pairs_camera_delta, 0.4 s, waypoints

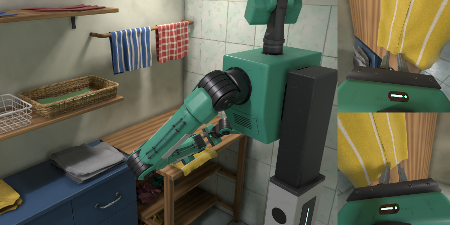R 187 168 1847, -52 46 72, -51 -84 17, 23. L 24 242 1674, -52 46 72, 52 84 -16, 23. Base. Camera 894, 0 -92 -38

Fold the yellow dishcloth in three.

R: position x=+15 y=-5 z=-17 rotation rx=+1.9 ry=-0.8 rz=+1.9 grip=+5 | L: position x=+13 y=-6 z=-16 rotation rx=+1.6 ry=-0.7 rz=+1.8 grip=+6 | base forward=+0 left=+0 turn_left=+0.0
